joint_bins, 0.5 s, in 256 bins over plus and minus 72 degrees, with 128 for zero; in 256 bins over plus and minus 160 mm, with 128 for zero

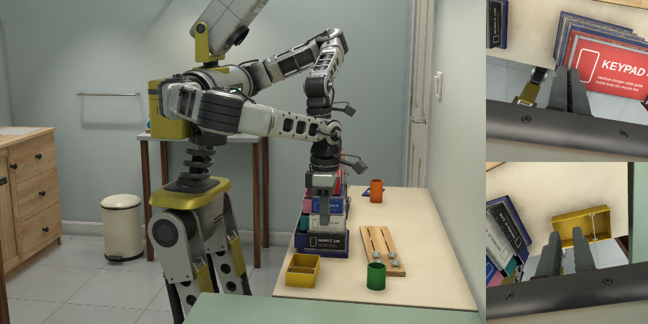R joints 91 48 -105 108 86 -76 52, 421 -201 143, 1 0 -100, 14 -99 0, 16. L joints 115 21 -113 118 100 -71 102, 352 55 224, 9 5 -99, 19 -98 -4, 3. Torso joints 468. Base. Camera 733 -1475 577, -37 90 -22, 93 37 -2

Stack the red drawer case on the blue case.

128 128 128 128 128 128 128 37 126 127 127 127 126 129 128 1 128 128 128 128
